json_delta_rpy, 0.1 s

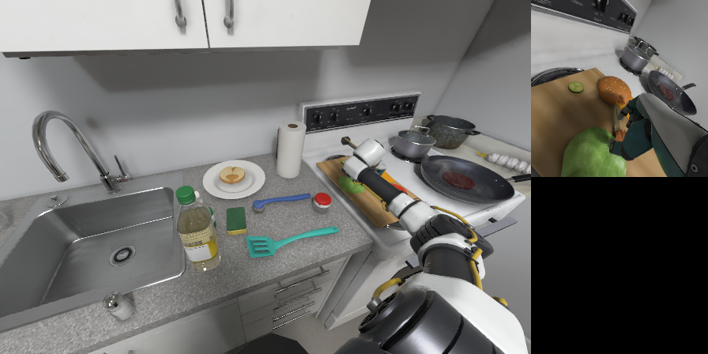R 387 -751 54, 14 -12 -98, 3 -99 12, 24, tips 15 20 124, 16 73 125, 6 43 73, -10 40 65, -21 39 59. Base. Head -33 37. Camera 79 -54 552, 65 -43 -63, -54 -84 1

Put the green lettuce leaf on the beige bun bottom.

{"arm": {"position": {"x": 0.3, "y": 0.9, "z": 1.1}, "rotation": {"roll": 0.8, "pitch": -1.2, "yaw": -2.6}, "grip": 0.26, "thumb": {"thumb_x": -0.1, "thumb_y": -5.7, "thumb_z": 0.5}, "index": {"index_x": -0.7, "index_y": 7.5, "index_z": 0.7}, "middle": {"middle_x": -1.0, "middle_y": -0.1, "middle_z": 0.5}, "ring": {"ring_x": -0.2, "ring_y": -1.1, "ring_z": 0.4}, "little": {"little_x": -1.0, "little_y": 0.0, "little_z": 0.0}}}
